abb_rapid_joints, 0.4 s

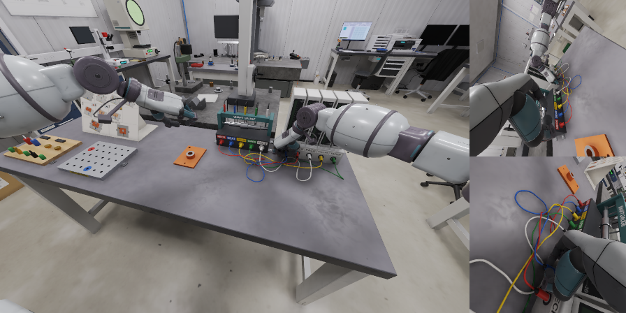R joints 111 30 -93 78 88 -58 -48, 866 -71 26, 28 -30 -91, 4 95 -30, 0, tips 24 45 133, 27 71 136, 9 56 79. L joints 135 84 -101 120 107 -42 -53, 658 336 252, 52 -1 -86, -25 95 -16, 9, tips 25 -37 133, 26 -79 135, 9 -54 93. Torso joints 441. Base. Camera 216 22 534, 73 20 -65, 26 -96 0
T_ROB_R: MoveAbsJ [111.1,29.7,-93.1,77.8,88.4,-58.5,-47.8], vmax, fine, tool0;
T_ROB_R: g_MoveTo 0.0;
T_ROB_R: Set_thumb [23.7,45.4,132.7];
T_ROB_R: Set_index [26.9,71.4,136.1];
T_ROB_R: Set_middle [8.6,55.5,78.8];
T_ROB_L: MoveAbsJ [135.0,84.0,-101.1,119.7,107.5,-41.9,-52.6], vmax, fine, tool0;
T_ROB_L: g_MoveTo 9.2;
T_ROB_L: Set_thumb [24.6,-37.2,133.2];
T_ROB_L: Set_index [26.0,-79.4,135.3];
T_ROB_L: Set_middle [8.9,-54.2,92.7];
Set_torso [440.8];
Set_base [0.0,0.0,0.0];

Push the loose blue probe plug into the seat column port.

T_ROB_R: MoveAbsJ [110.9,30.8,-92.5,80.0,87.1,-56.5,-52.6], vmax, fine, tool0;
T_ROB_R: Set_thumb [28.3,70.0,117.9];
T_ROB_R: Set_index [32.6,46.7,119.1];
T_ROB_R: Set_middle [8.6,54.8,79.5];
T_ROB_L: MoveAbsJ [135.0,84.1,-101.1,119.7,107.6,-41.9,-52.7], vmax, fine, tool0;
T_ROB_L: g_MoveTo 9.3;
T_ROB_L: Set_thumb [24.5,-36.5,133.2];
T_ROB_L: Set_index [25.8,-79.7,135.3];
T_ROB_L: Set_middle [8.9,-54.5,92.0];
Set_base [-0.1,0.1,0.0];
